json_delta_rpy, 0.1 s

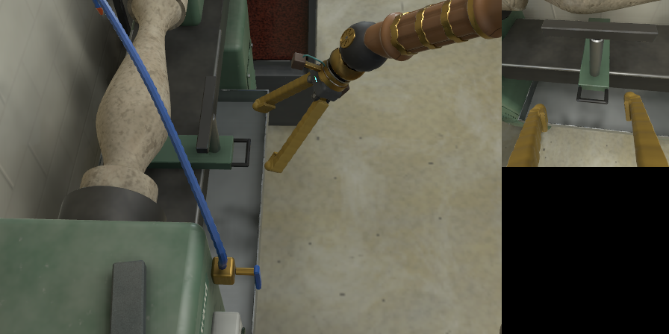R 441 874 933, -9 61 -78, 97 22 6, 140. Camera -454 775 2126, 56 9 -82, 6 -100 -7

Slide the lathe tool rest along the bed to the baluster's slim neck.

{"arm": {"position": {"x": 1.5, "y": 5.5, "z": -5.7}, "rotation": {"roll": 0.6, "pitch": 1.3, "yaw": -3.3}}}
